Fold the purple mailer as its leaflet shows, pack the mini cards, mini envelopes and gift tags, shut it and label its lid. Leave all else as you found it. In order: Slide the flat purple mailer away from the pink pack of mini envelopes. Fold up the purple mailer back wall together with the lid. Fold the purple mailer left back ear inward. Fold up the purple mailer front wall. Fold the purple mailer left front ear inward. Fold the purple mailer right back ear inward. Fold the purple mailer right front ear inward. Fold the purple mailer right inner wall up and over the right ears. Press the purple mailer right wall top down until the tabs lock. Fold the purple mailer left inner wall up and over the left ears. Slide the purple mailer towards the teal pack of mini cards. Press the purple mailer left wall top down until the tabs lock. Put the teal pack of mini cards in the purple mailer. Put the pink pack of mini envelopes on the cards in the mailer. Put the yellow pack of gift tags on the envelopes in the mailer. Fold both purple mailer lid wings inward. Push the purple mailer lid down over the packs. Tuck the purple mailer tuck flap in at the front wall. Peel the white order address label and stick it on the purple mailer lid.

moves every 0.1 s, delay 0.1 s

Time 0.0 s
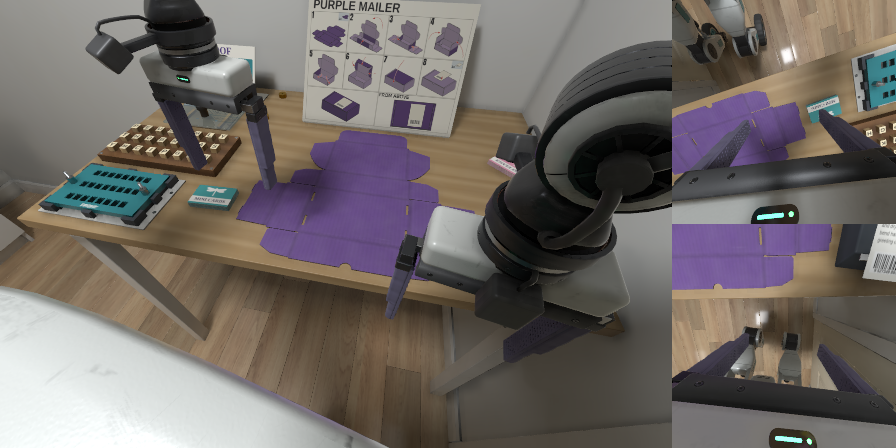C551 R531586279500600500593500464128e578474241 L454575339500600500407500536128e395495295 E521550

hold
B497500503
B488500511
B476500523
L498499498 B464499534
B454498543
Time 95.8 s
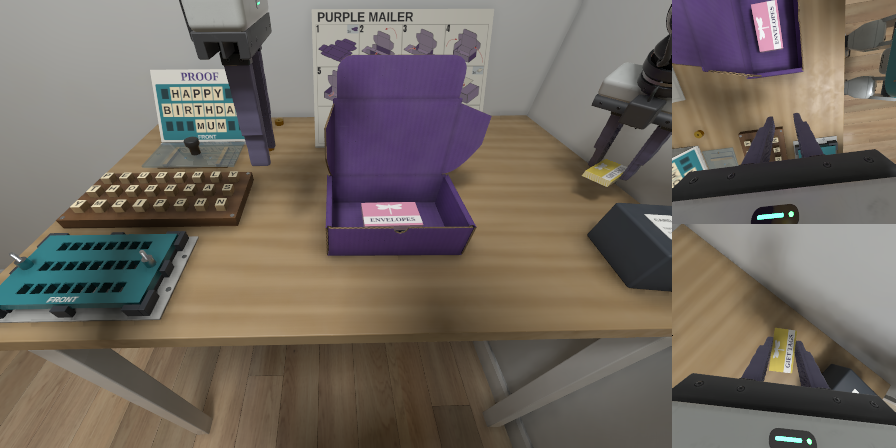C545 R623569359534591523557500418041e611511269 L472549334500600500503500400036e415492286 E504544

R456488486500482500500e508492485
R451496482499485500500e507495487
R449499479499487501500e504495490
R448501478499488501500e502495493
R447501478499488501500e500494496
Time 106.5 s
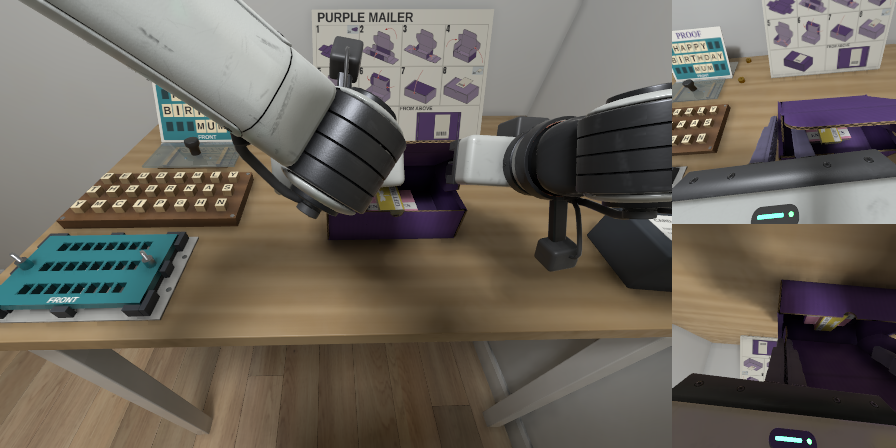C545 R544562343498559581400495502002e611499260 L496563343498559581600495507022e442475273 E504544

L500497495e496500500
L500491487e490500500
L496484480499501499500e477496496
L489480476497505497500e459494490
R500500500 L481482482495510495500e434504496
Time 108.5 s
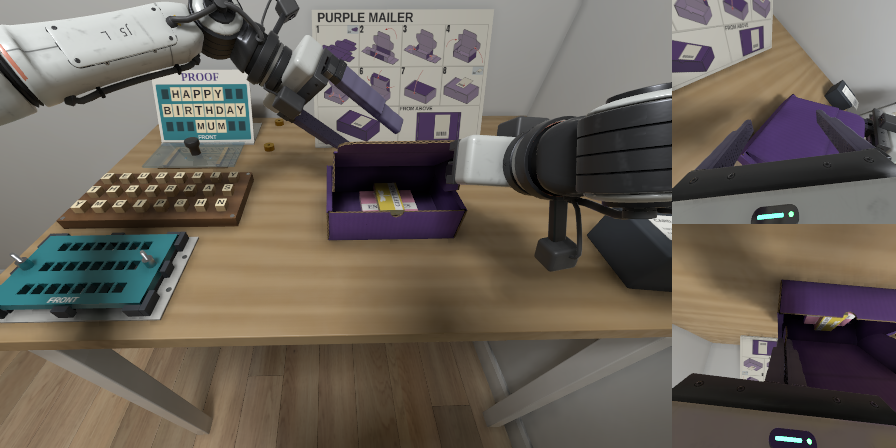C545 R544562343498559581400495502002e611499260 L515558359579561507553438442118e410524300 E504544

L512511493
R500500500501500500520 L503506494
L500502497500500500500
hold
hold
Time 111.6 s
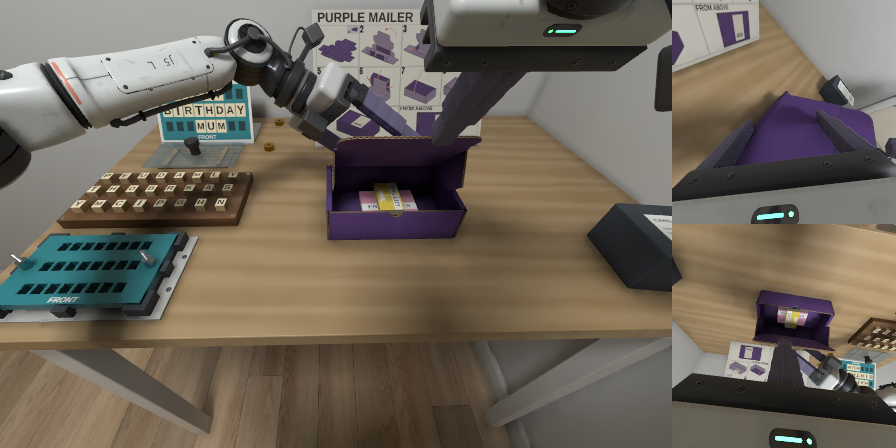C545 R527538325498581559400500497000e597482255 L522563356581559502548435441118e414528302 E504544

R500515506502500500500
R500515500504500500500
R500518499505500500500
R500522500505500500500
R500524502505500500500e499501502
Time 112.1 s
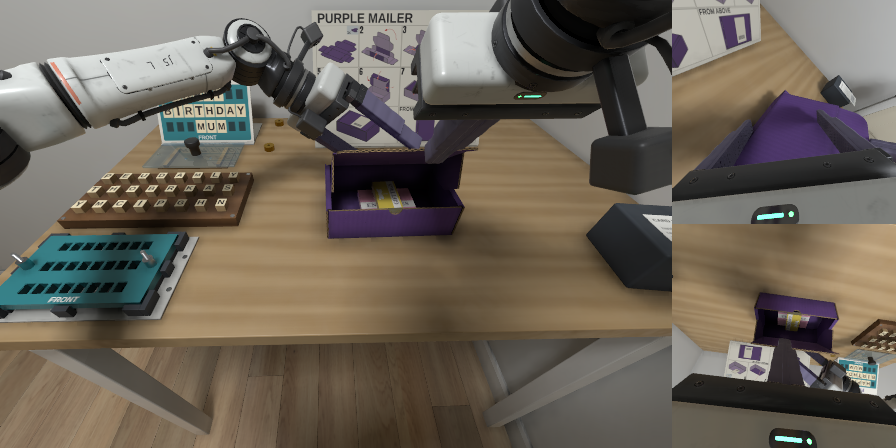C545 R527545326499577564400500498000e598483257 L521563358581559503549437440120e414528302 E504544

R500525505505500500500e497501505
R499525508505500501500e496503509
R498525510505500501500e495504512
R498520513505499500500
R499517514504499500500 L504502492
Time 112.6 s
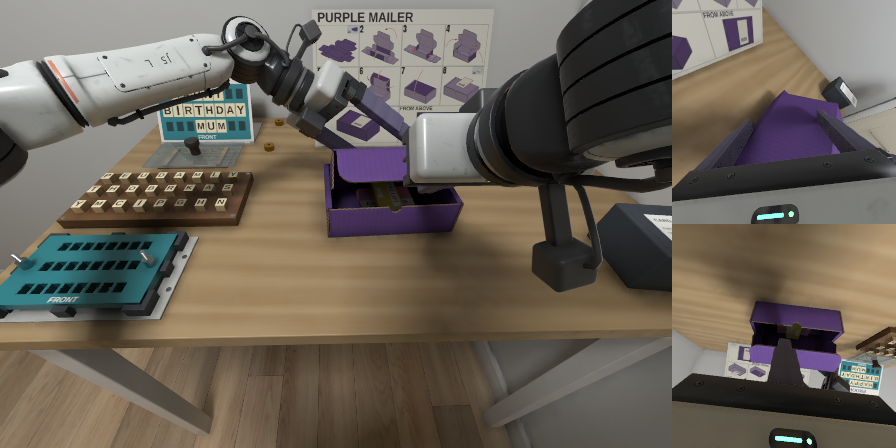C545 R527557327499570571400500498000e596484259 L521563358581559504549436441120e414527302 E504544

R500512512
R500507508
R500503505
R500501503
hold
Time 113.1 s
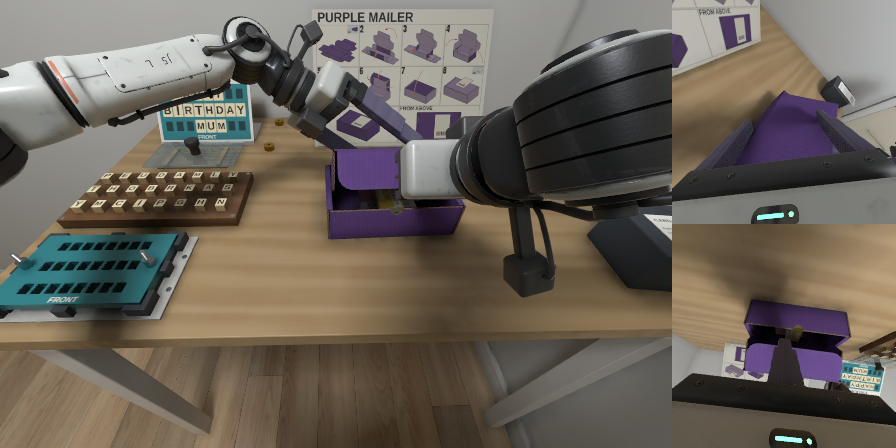C545 R527562330498569573400500497000e595486263 L521563357581559503549436441119e414527302 E504544

hold
hold
R500503502 L501503495502503500500
R500506502499500500500 L501503493505506500500
R500509502497500500500 L500504491509508501500
R500512502495501500500 L499505489512510501500
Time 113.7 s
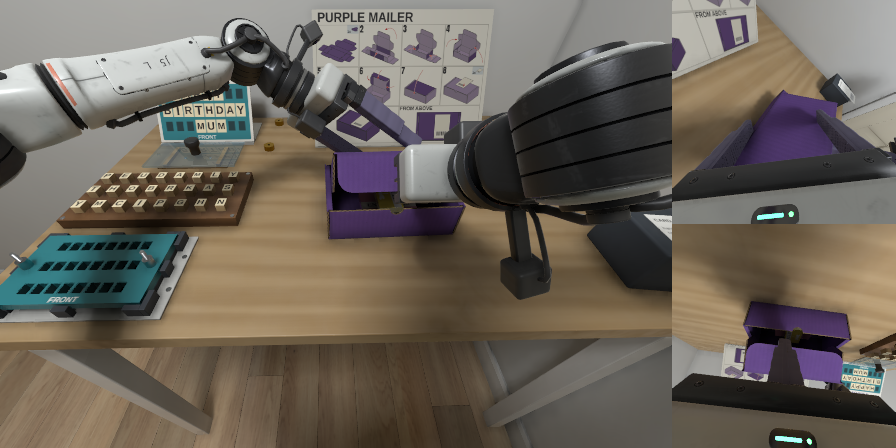C545 R527563331498569572400500497000e595487264 L521563356581558503546438436119e413528302 E504544

R500511502496501500500 L498505489513511501500
R500509500496500500500e498501503 L498506490513511500500
R501504497e500499499 L498506491513511501500
R501498493498500500500e502497495 L498506492512510501500
R501488483497500500500e505493487 L499505494509508501500
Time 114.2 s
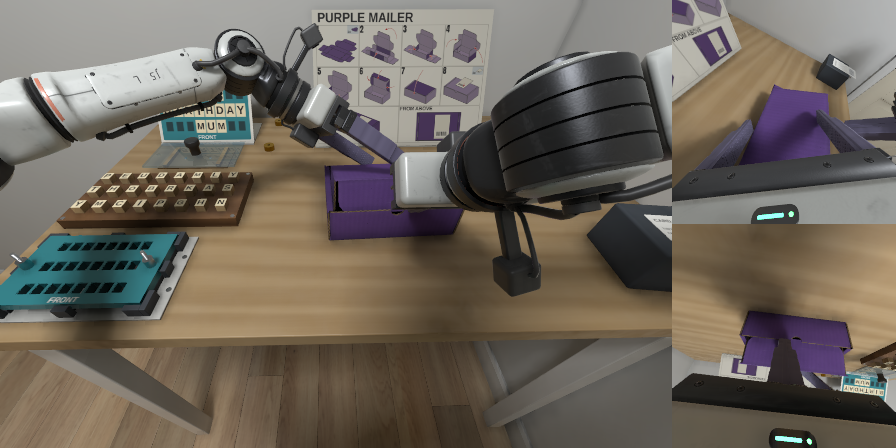C545 R527568330498574567400500497000e594488266 L519565352581558503534457416119e409531300 E504544

R501478475495500500500 L499504496506505500500
R501475478494500500500 L499504496506505500500
R500479487493500500500 L498505497508506501500
R500487495 L496506497511508501500
L496507496513510501500e495503498
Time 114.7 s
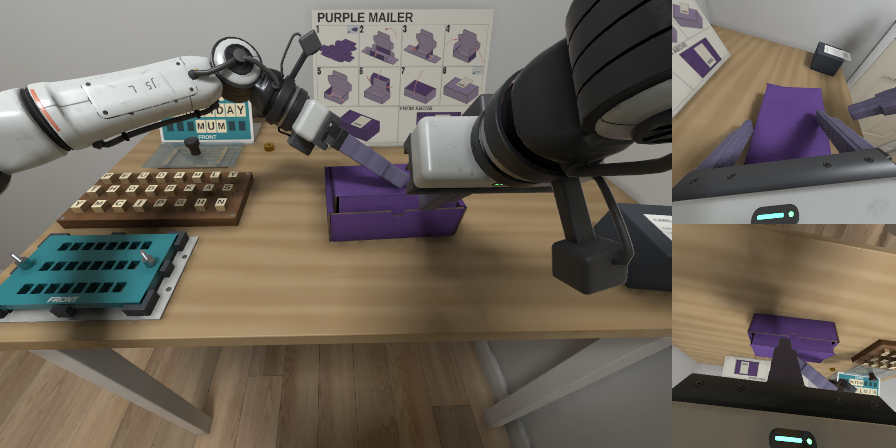C545 R527558320498580560400500497000e598484259 L519567350581558502524471407118e407533300 E504544

L496508496512510501500e494503497
L497509497510507500500
L498508499506504500500
L499507500
hold
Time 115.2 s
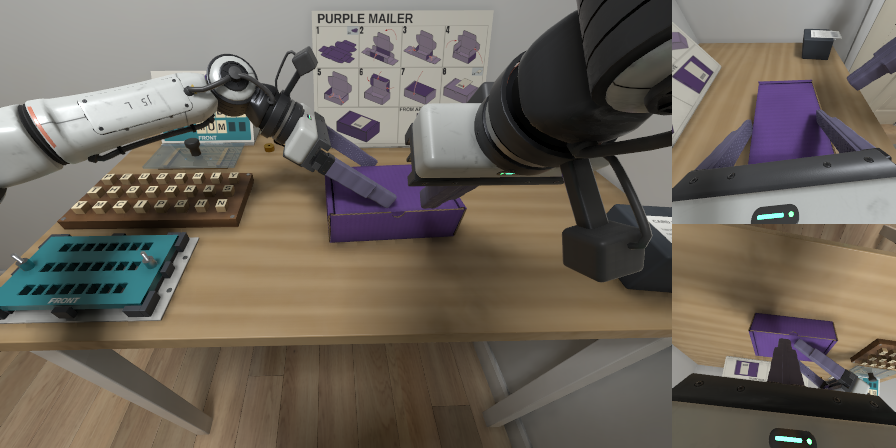C545 R527558320498581559400500497000e598484258 L517571348581558502510489401118e404536299 E504544

L500503500
hold
hold
L498497500
L495491500
L489482500
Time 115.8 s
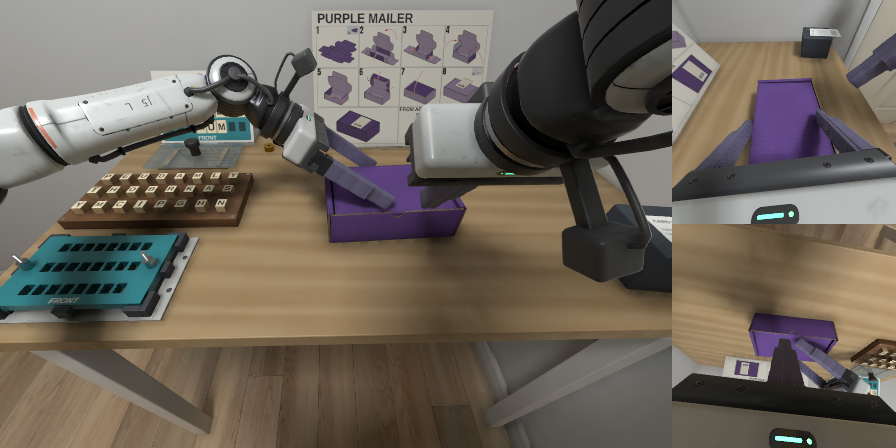C545 R527558320498581559400500497000e598484258 L516571348581559502510489401118e404536299 E504544

L482477499
L472478498
L464482497
L459484497
L460485497
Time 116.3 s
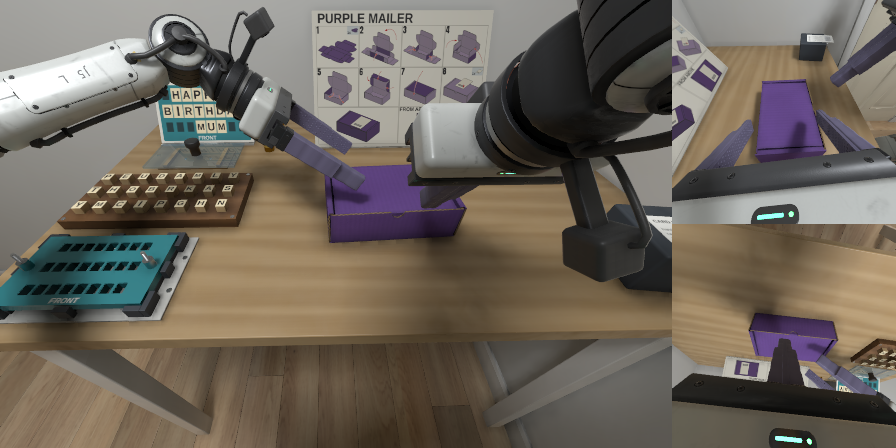C545 R527558320498581559400500497000e598484258 L502560347581559502511489401118e396532294 E504544

L469489497
L479492498
L489496499
L496499500
hold
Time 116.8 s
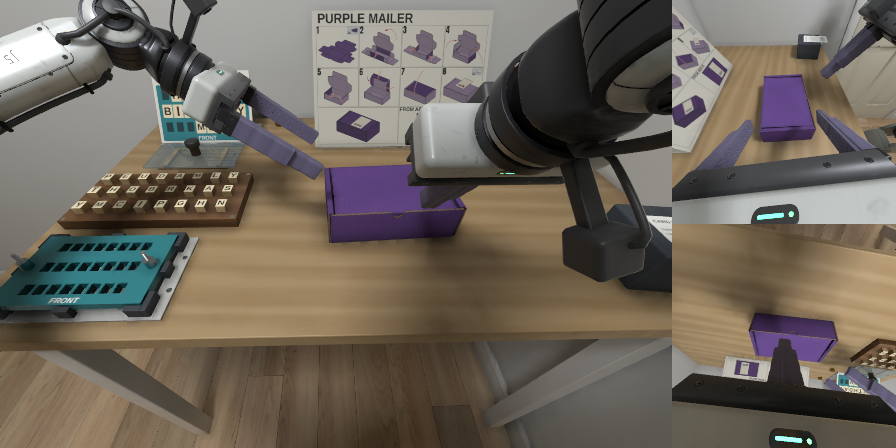C545 R527558320498581559400500497000e598484258 L489555346581559502510489401118e388532288 E504544

hold
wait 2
B497500496
B491500483
B483501466
L502499499 B476501451
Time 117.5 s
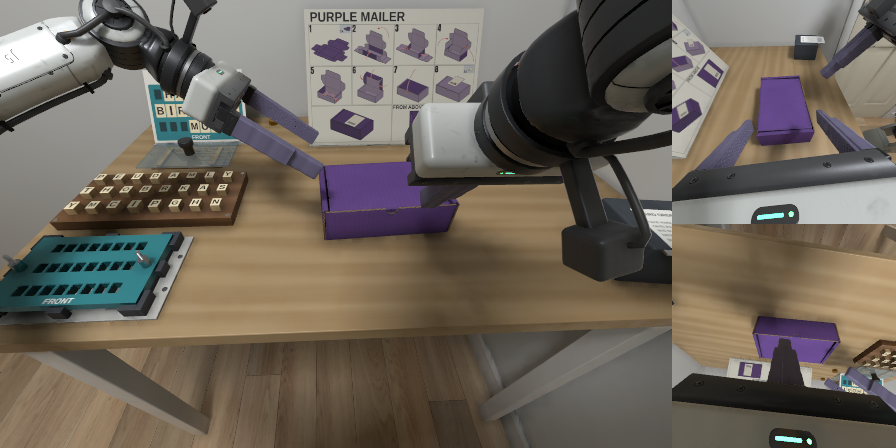C545 R527558320498581559400500497000e597484260 L489556346581559502510489401118e387532287 E504544

R501500499 B470501441
R501500499 B467502435
B467502435
L500500500 B470502440
B475501451
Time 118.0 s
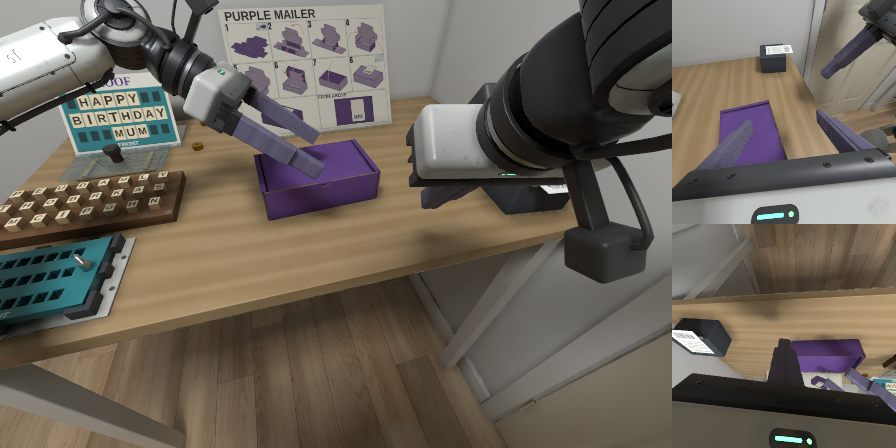C545 R527558320498581559400500497000e597484262 L490555346581559502510489401118e386532288 E504544

B483501466
L498500501 B492500483
hold
R499501501 L498501501
R499500501
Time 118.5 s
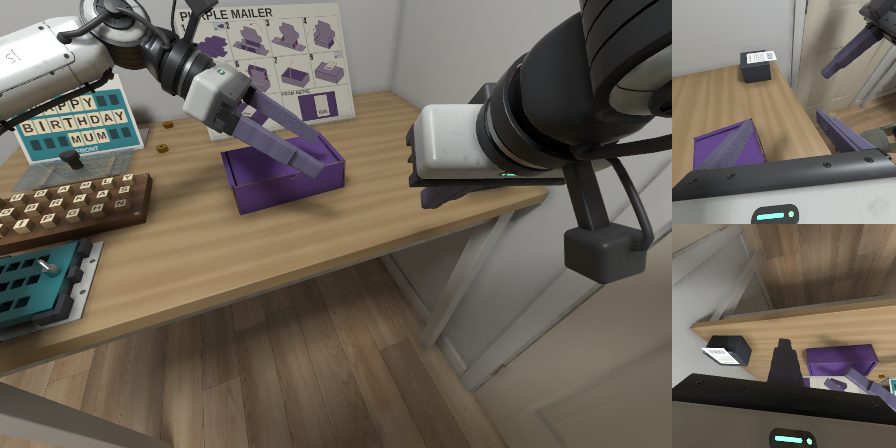C545 R527558320498581559400500497000e598484258 L489555346581559502510489401118e388532288 E504544

hold
hold
R506499504501495497500 L496500503500499501500
R513499508502489493500 L490499506500497501500
R524498514504482488500 L483499510500494503500
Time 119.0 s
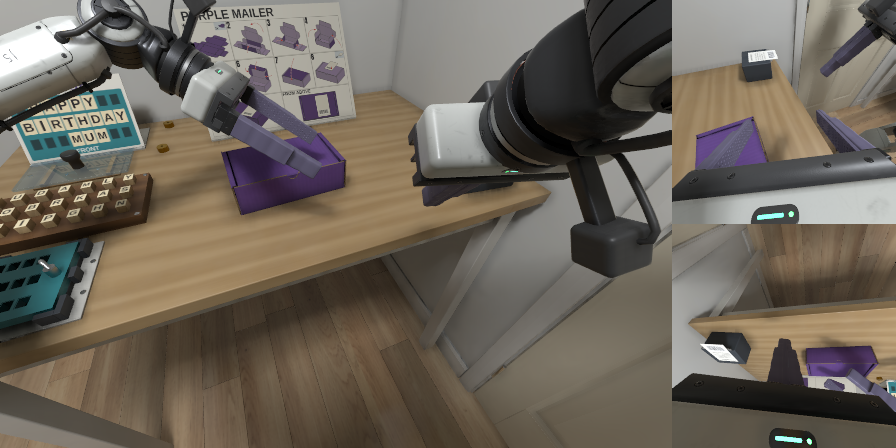C545 R529557321498580560400503492000e599485258 L488555347581559503512489401118e388532288 E504544

R532497519505475484540 L476499514501492504460
R536497521506471481540 L473498516501490504460
R536498521507469480540e532525480 L471498517501490504460
R535499521508470478540 L471497517501489505500
R534499521509470478540 L471498517501489505460
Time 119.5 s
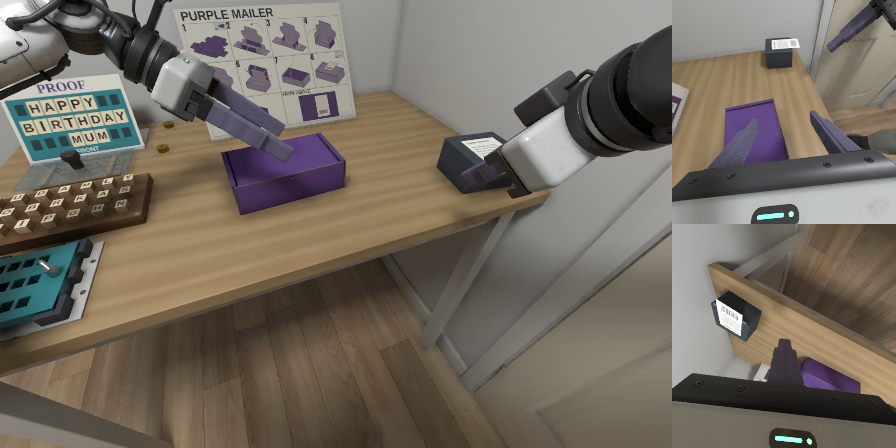C545 R547556332491575565422536449003e615497251 L474555355575564517528492404085e383530284 E504544

R534502520509470477530e524534485 L471499517501489504460
R534505519509471477500e522535485 L471498518501488504460
R535510519510472477500 L470498518501488504460
R536514520510473477500e516533484 L471498517502490504460
R536517521509476479500e512531488 L472499516501491503460
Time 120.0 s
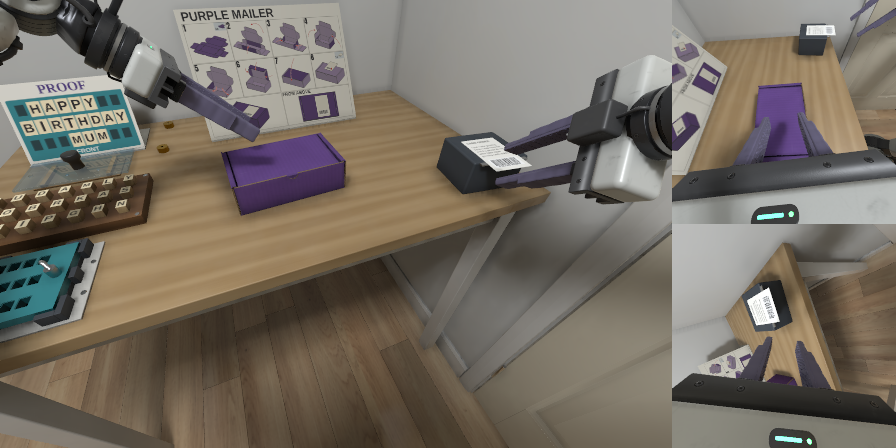C545 R565560343484568572479569430044e628514242 L458554364564569533549497413041e379527279 E504544

R534517521508480482500e507521491 L474498515501493502462
R526513517506487487500 L480498512501495502500
R517509512504492492500 L487499508
R508505506
L499500501500499500500
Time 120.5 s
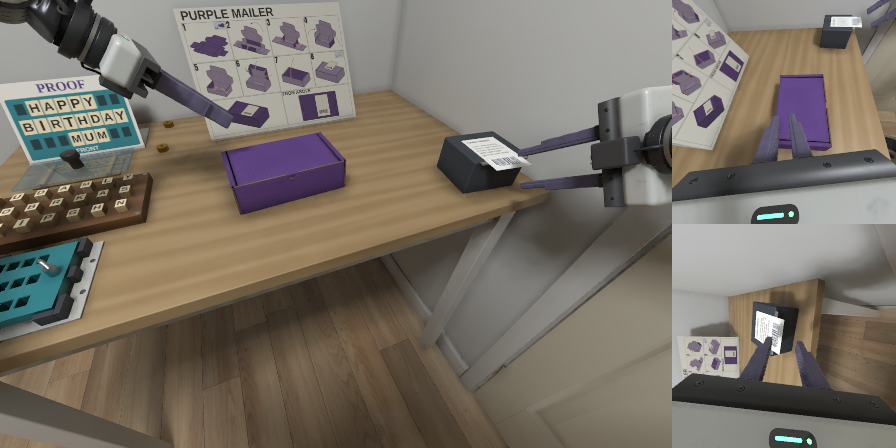C545 R579566352480564574516577438044e631524237 L447552371558571540557500418007e378526278 E504544

R500499500
hold
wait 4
R499500500
R498500501
hold
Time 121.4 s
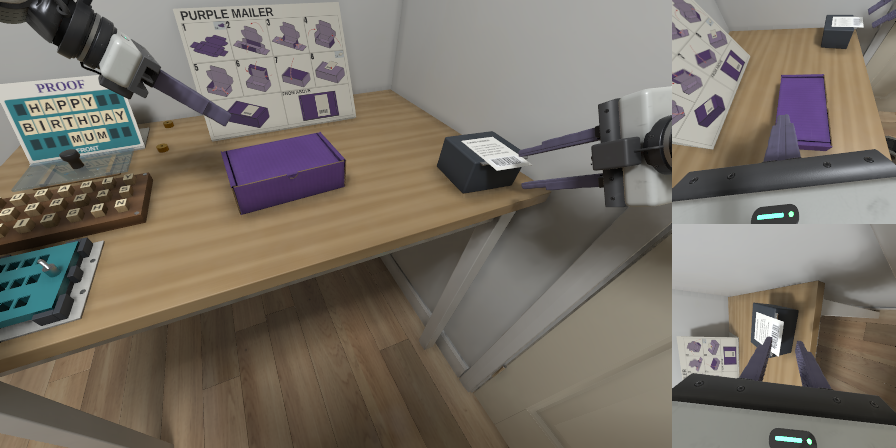C545 R579566352480564574516577438044e631524237 L447552371558571540557500418000e378526278 E504544

R500500500
hold
R500500501
R498501509
R496503518
R495501521
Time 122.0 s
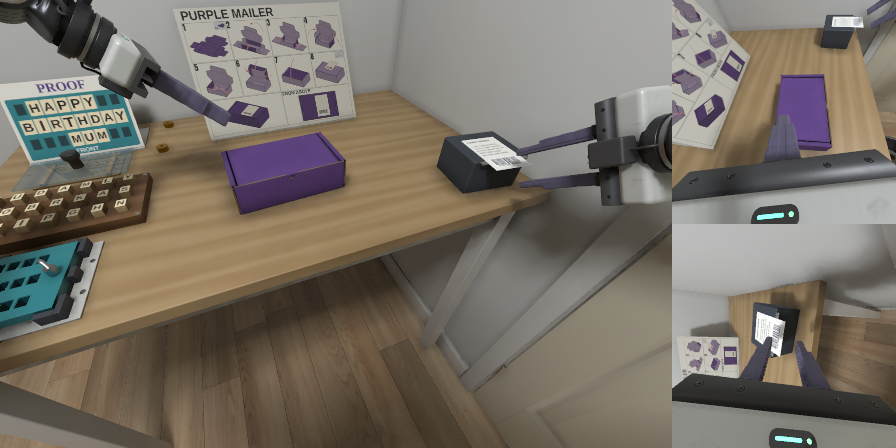C545 R579566354480564574516577438044e631523239 L447552371558571540557500418000e378526278 E504544

R495497520
R497495513
R499494506
R500496502
hold
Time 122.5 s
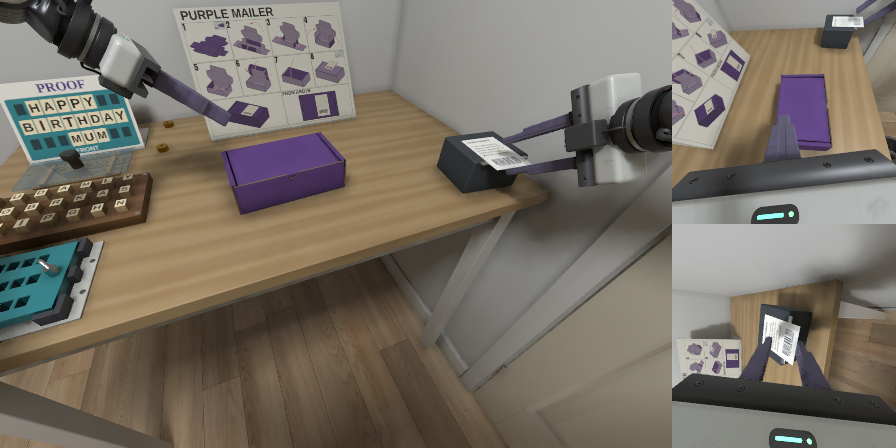C545 R577565362480565574516576438044e628519247 L447552371558571540557500418000e378526278 E504544

hold
R500500500500500500460
R500500500500500500460
R500500500500500499460
hold
R500500500500500500470
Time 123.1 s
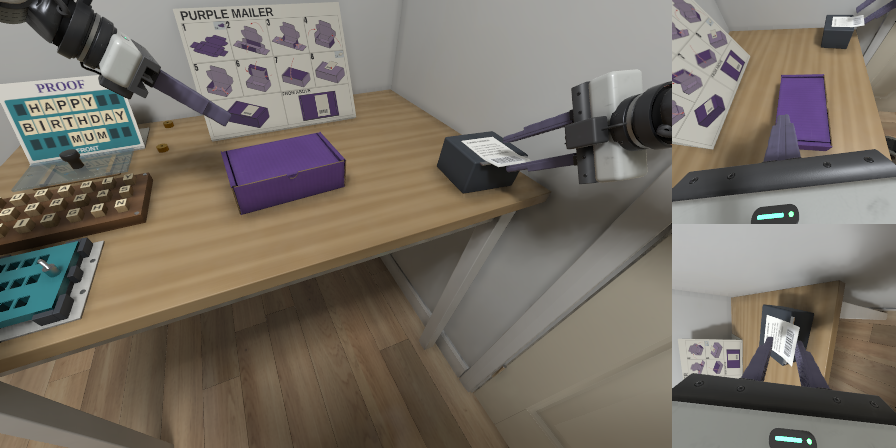C545 R577565362481564574516576438030e627519247 L447552371558571540557500418000e378526278 E504544

hold
R500499500
R500496501
R499491503
R499483505
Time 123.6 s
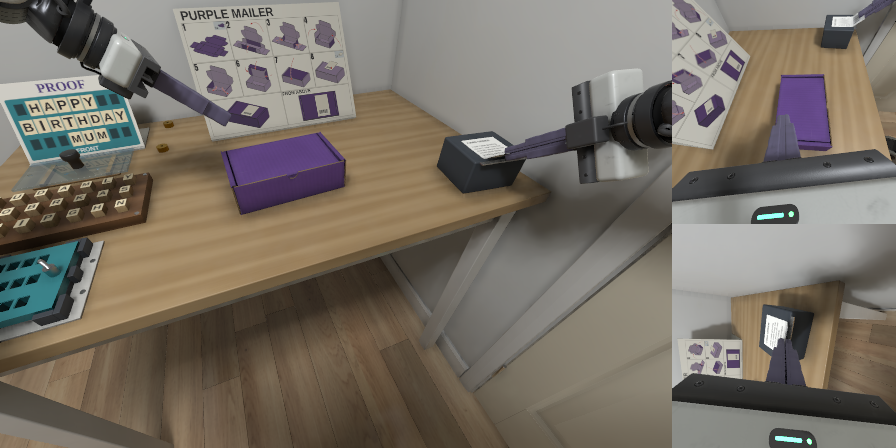C545 R577564362481565574516576437000e627519247 L447552371558571540557500418000e378526278 E504544

R498475508
R497469508
R495466508
R486471507501499500500
R475478506
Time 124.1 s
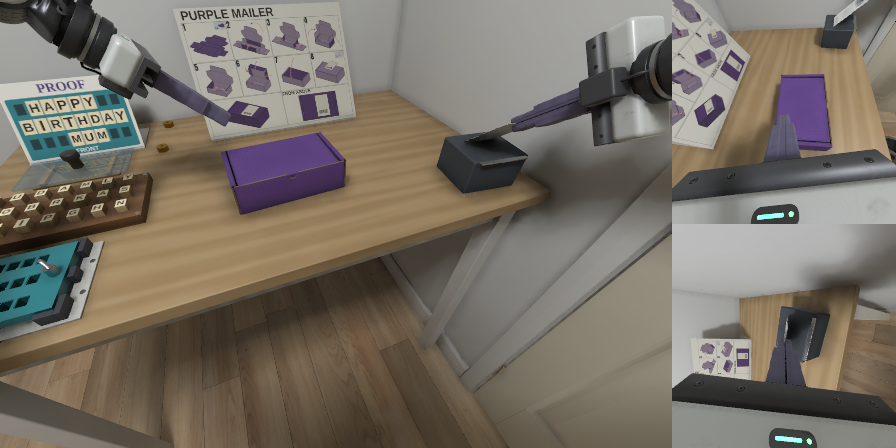C545 R575550366481565574516576438000e624514250 L447552371558571540557500418000e378526278 E504544

R463488505500499500500e484481516
R453496504500498500500
R448500503500497500500
R448500503500497500500
R447500503500497500500e474485522
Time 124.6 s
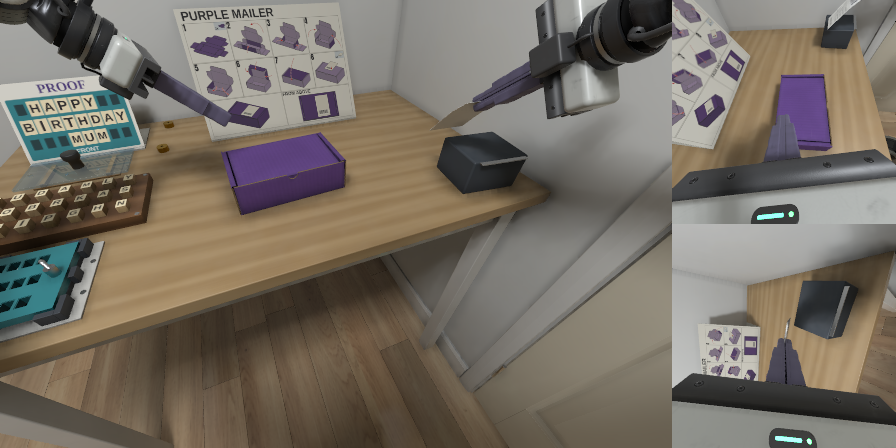C545 R554545368478564573519577438000e616505260 L447553371558571540557500418000e378526278 E504544

R447500503500497500500e471485522
R447500503e470487522
R448501503500498501500e469490521
R448501503501497501500e467491520
R448501503501497500500e465493519
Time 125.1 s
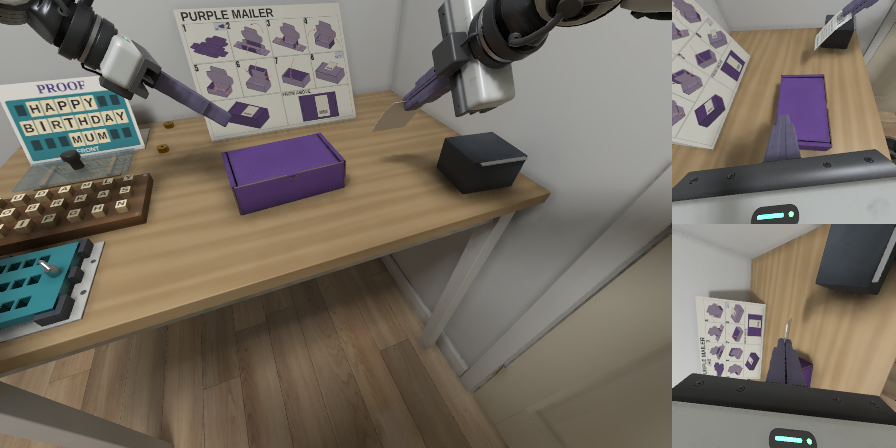C545 R525545370475565572521576439000e599498272 L447553371558571540557500418000e378526278 E504544

R448502503500497500500e463495519
R448503503500497500500e461497518
R447502503500497500500e460499516
R448502503501497500500e460502515
R450502503501497501500e461503512
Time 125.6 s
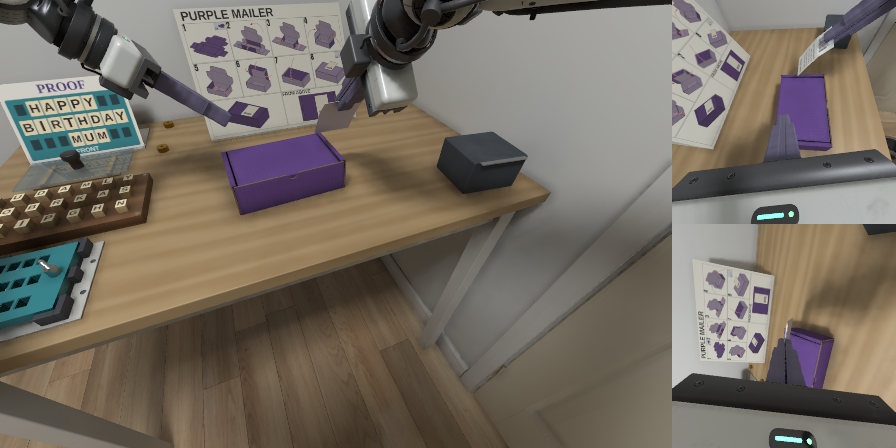C545 R497546371471565571525576440000e578496282 L447553371558571540558500418000e378526278 E504544

R454501503 L500500500
R465501502500498500500
R478502501
R490505500 L502501501
R498510497 L504502503
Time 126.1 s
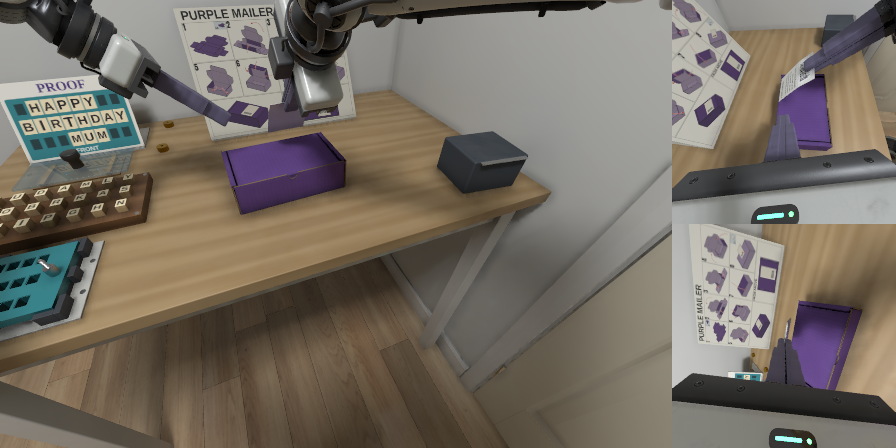C545 R475547372469565570527576441000e561497286 L447552371558571540557500418000e378526278 E504544

R503518493 L507504506
R506524489 L509506507500501500500
R507526487 L510507508
R506524487 L510506509
R505522491 L510506508
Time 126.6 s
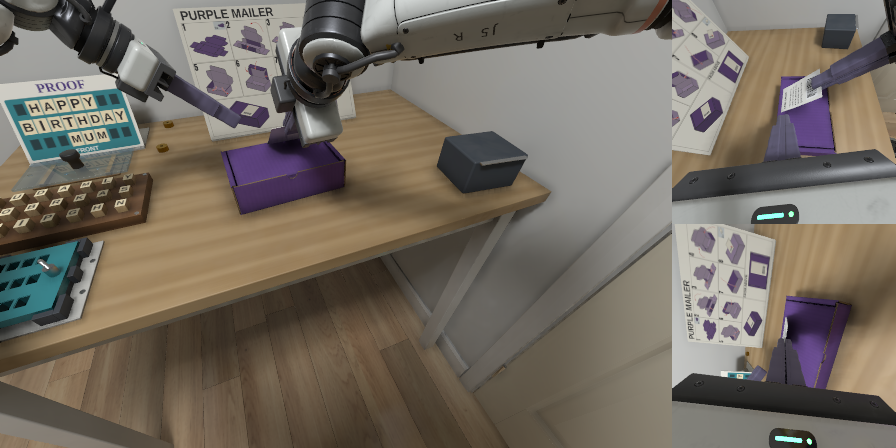C545 R476557368468564570527577442000e563498287 L451555374558571540557500418000e381526281 E504544

R503520494 L510506508e507497506
R501515496 L507505506
R501508498 L505502504
R500504499
hold
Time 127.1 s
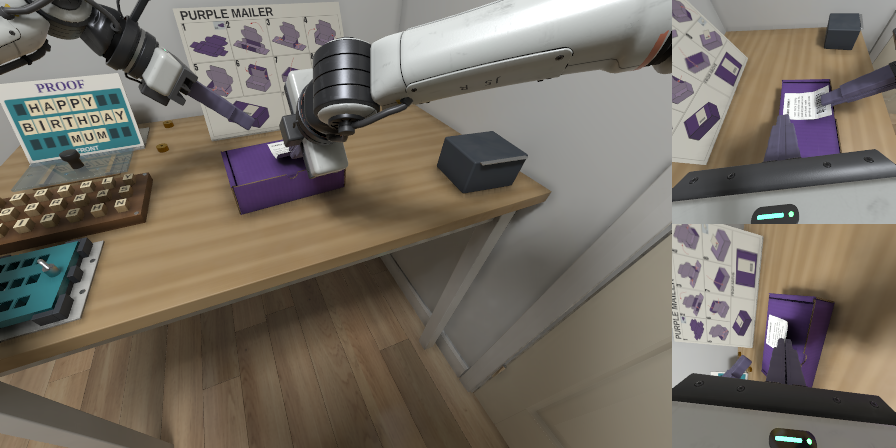C545 R478566365468564570527577442000e565500288 L456557377558571540557500418000e384526284 E504544

hold
hold
L509504504
L520510509
L530517514
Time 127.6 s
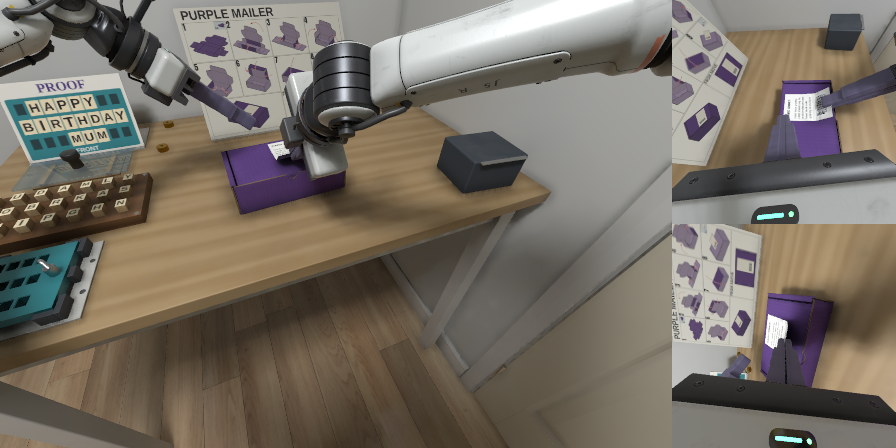C545 R478566365469564570527577442000e565501288 L457558378558571540557500418000e385526285 E504544

L534520516
L527520512
L515519507
L506514503
R500500500500500500510 L502509501
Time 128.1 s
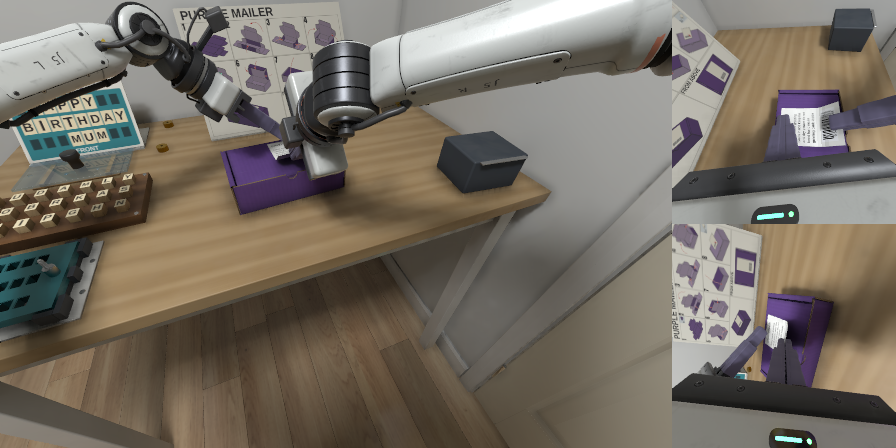C545 R478566365468564570527577442000e565501288 L471568385558571540557500418000e394529293 E504544

L500507500
hold
hold
hold
hold
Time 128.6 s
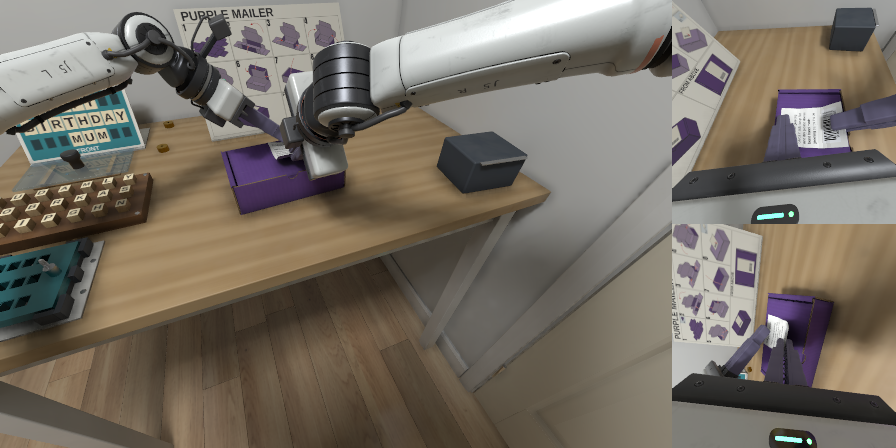C545 R478566365469564570526577442011e565501288 L471569385559570541557500418000e394530293 E504544

R500500500
R502500495
R505501489e507493495
R509501483e511491493
R511503480500499500500e515492493
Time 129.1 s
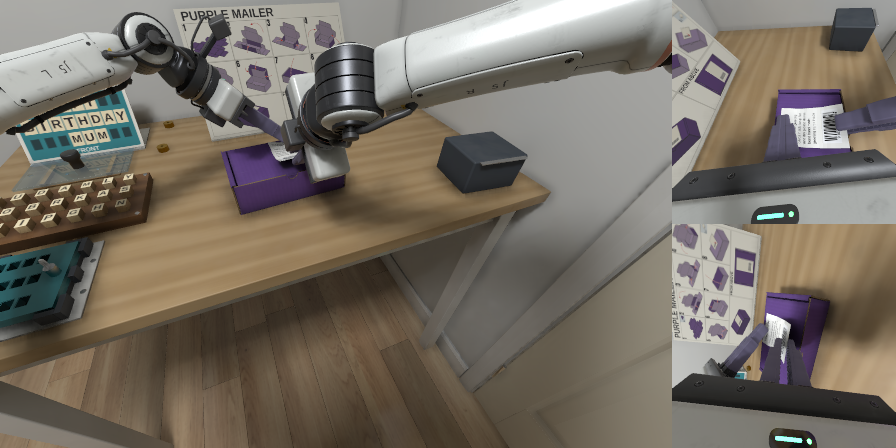C545 R479566362468564570527577442011e566499287 L471569385559570541557500418000e394530293 E504544

R512510482499498501500
R512517488498497502490
R509523497498495503500
R506524505498495504500
R502517508
